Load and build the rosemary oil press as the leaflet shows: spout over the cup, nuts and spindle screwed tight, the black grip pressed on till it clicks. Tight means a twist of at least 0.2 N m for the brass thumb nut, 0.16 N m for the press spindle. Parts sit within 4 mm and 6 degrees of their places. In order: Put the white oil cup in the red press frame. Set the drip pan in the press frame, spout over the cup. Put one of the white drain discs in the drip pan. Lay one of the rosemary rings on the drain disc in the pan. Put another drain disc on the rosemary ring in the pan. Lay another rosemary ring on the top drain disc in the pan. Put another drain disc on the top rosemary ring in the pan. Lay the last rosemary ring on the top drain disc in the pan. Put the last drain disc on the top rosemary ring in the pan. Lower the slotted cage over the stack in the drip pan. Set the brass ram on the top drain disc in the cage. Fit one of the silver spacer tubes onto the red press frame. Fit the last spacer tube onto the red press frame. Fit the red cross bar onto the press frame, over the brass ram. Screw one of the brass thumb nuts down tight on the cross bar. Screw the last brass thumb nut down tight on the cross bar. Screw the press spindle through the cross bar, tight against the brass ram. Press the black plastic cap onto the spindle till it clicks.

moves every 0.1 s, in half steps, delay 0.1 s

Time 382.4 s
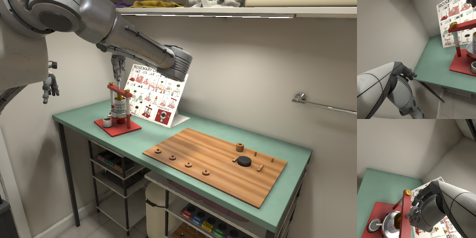C522 R428564535502600499456501590023t515531634i526571635m506571634r489547560e501526451 L358583508500600500516500401104t509510633i525388635m506387635r489387631e306586444

R501498499500394503500t500499500m501502501r500497508
R500498500500432506500m501503501r500497511
R500498500500480506500t500507498i500498499m501499500r500498509
R500500497499534501500t501516496i499493498m500494498r500500501e502522486
R500500497499580499500t502523493i499490497m499490497r500500497
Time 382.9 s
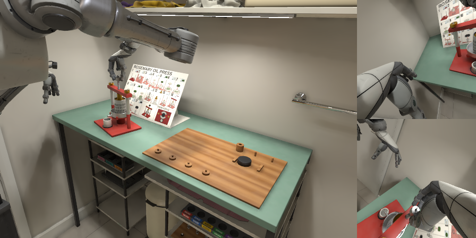C522 R429564536500600500415500553023t515531633i526570635m507571634r489544570e503519453 L357583508500600500516500401104t509510633i525388635m506387635r489387631e306586444

R496500496500602500500t502521494
R494500497501610499500t501520494i498490498r500500497
R494500497501610499500t501519494r500500497
R494500500501610499500t501519493
R494500500501610499500t501519494r500501497
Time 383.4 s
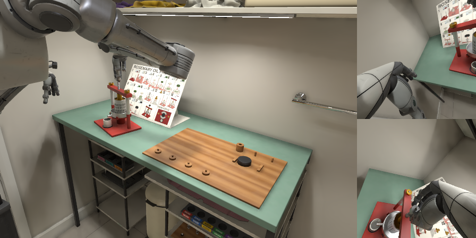C522 R429564535499600499492501600019t516534634i525569635m506569634r489544565e494534453 L358583508500600500516500401104t509510633i525388635m506387635r489387631e306586444

R496500499500606497500t501516495i499492497m500495498
R497498500501570496500t500507498i500497499m500498499r500500499
R497496500501522496500t500501500i500501500m500501500r500499502
R499496499500466497500t500500499
R499494499499420499500t500500499i500501500m500501500
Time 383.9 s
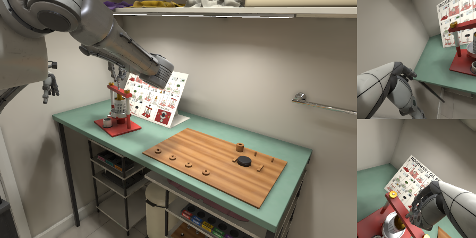C522 R428564535499600500547500588021t515532634i525570635m506569634r489544564e484539458 L357583508500600500516500401104t509510633i525388635m506387635r489387631e306586444

R500494497500398500500i500501500m500501500
R503494497501392501500t500501500e580444462
R503494497500390503500
R503496497500390503500
R501498499502392504500t500502500m500499500
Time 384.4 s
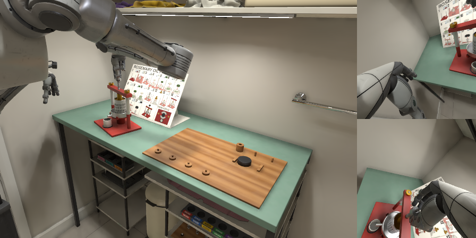C522 R428564535502600499456501590023t515531634i525571635m506571634r489544565e501524451 L358583508500600500516500401104t509510633i525388635m506387635r489387631e306586443

R501500501499394504500t500499501m501501501r500500506e508438524
R500498500499430504500i500497500m501498501
R497498500500480503500t500505499i500498500m501499500
R500500497500536500500t501515496i499495499m500495498r500500499
R500500494500580500500t502523492i499492497m499492496r500500497
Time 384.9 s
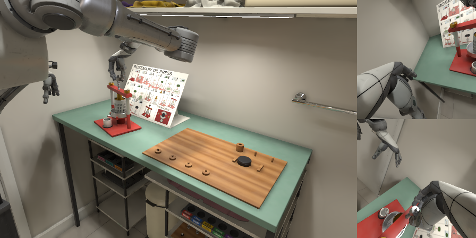C522 R429564536501600500415501553022t515530634i525569635m507570635r489544571e503517453 L357583508500600500516500401104t509510633i525388635m506387635r489387631e306586443

R497500494501602501500t502521493i499491497
R494498497501610501500t501520494i499488497m500491497r500500497
R493498499501610499500t501519494r500500497
R493498499501610499500t501519494r500500497
R493498499501610499500t501518494i498490497m500494498r500501497
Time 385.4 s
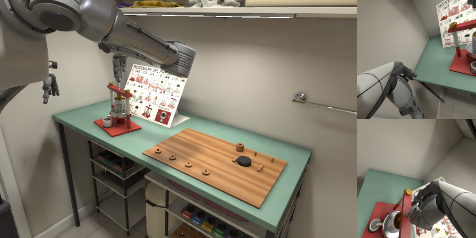C522 R429565535500600499483501598018t516533634i526569635m507568634r489544566e498530452 L358582508500600500516500401104t509510633i525388635m506387635r489387631e306586443

R494498500500606497500t501516495i498492497m500495498r500501497
R494498500500574497500t501514496i498493498m500496499r500501497
R496498499500532497500t500513497i498494498m500497499
Rt500513497r500501498
Rt500512497
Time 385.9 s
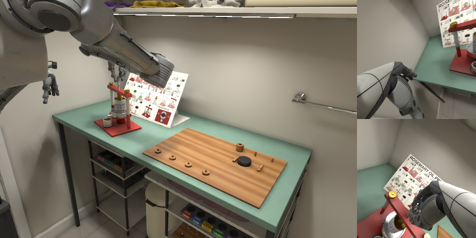C522 R429565535499600500553501585019t516533634i526569635m507568634r489545562e481540460 L357583508500600500516500401104t509510633i525388635m506387635r489387631e306586443

Rt500510497i499494498m500497499
R497498500501498499500t500504499i500498500m500499500
R497496500501490499500t500499500i500501500m500501500r500499501
R497496500500458500500
R499494499499418501500i500501500m500501500e571464468
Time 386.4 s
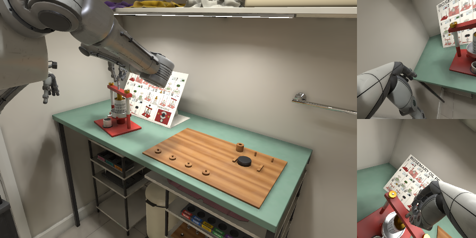C522 R428564535500600500547500588022t515531634i526570635m507569635r489545561e484538458 L357583508500600500516500401104t509510633i525388635m506387635r489387631e306586443

R501494496499398501500t500500499i500501500
R504492496501392501500t500499500i500502500m500501500
R503494497502390504500i500501500
R501496499502390504500m500501499
R501498499500392503500
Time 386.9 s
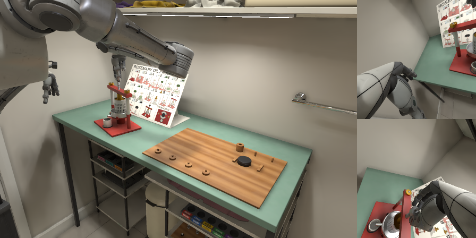C522 R428564535502600499465501594025t515530634i525571635m507571635r489545561e500527452 L358583508500600500516500401104t509510633i525388635m506387635r489387631e306586443

R500500500500396503500t500501500m500500501r500499508
R500498500500432506500t501504500i500497500m500497501r500499510
R499498499499478504500
R498500496499534501500t500505499i500498500m500499499r500500503
R498500496500580500500t501512497i499496499m500498498r500500498
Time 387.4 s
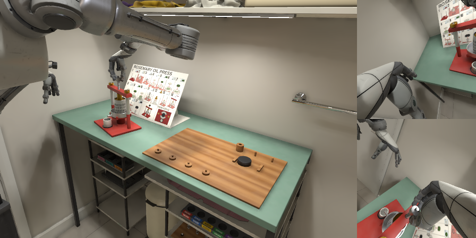C522 R429564536500600500415501553022t515531635i526570635m507569635r489544571e504515454 L358583508500600500516500401104t509510633i525388635m506387635r489387631e306586443

R498500496500602500500t502518494i499493497m500495497r500500497
R497500497501608499500t501516495r500500497e469576495
R494500500501610499500t501516495i499490497m499492497r500500497
R494498500501612499500t501518494i498488497m499491497r500500497
R496498502501610499500t501520493r500500497
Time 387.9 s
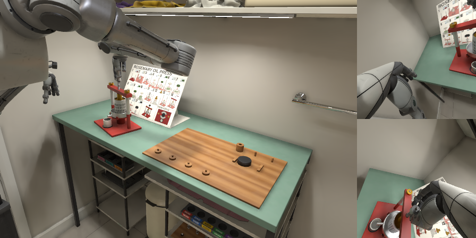C522 R429565535499600499492501600019t516534634i526569635m506569634r490544567e495532454 L358582508500600500516500401104t509510633i525388635m506387635r489387631e306586444

R497498500501606496500t501518495i498491498m500493498
R497496500501570496500t501508498i500497499m500498499r500501500e437520537
R497496500500522497500t500501500i500501500m500501500r500500502
R499496499500466497500t500500499m500501500
R500494497500420500500i500502500m500501500
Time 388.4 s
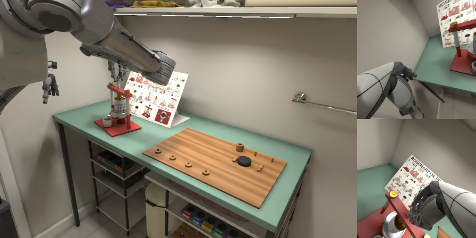C522 R428565535499600500547501588021t515532634i526569635m506569634r490544566e486537459 L357583508500600500516500401104t509510633i525388635m506387635r489387631e306586444

R503494497500396500500t500500499m500501500e584452458
R503492497501392501500
R501494499500390503500t500501500
R501496499502390504500
R501498499502392504500
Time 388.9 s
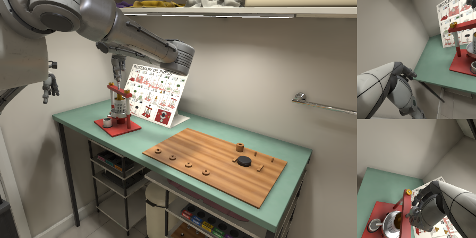C522 R428564535502600499456502590024t515531634i526571635m506571634r490544567e503522452 L358583508500600500516500401104t509510633i525388635m506387635r489387631e306586444

R501498499500396503500t500499501m501501501r500500505
R500498500499430504500t500498501i500497501m501497501
R497498500499478504500t500505499i499498500m500498500r500500503
R500500497499536501500t501516496i499492498m500493498r500500497
R501500496500580500500t502523493i498490496m499491496
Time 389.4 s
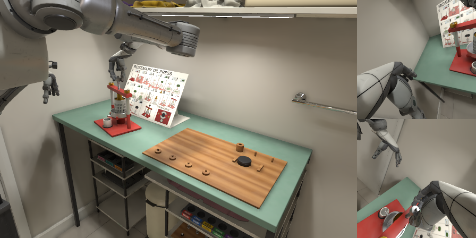C522 R428565536501600500415501552022t515531634i526569636m507569635r490544571e504513454 L357583508500600500516500401104t509510633i525388635m506387635r489387631e306586444

R497500494500602500500t502520494m500492497e491566478
R496500496501610499500t501517495i498490497r500500497
R496498499501612499500t501515495m500493497r500500497
R496498499501610499500t501514496i499490498r500500497
R496498499501610499500t501514496i499491498m500494498r500501497
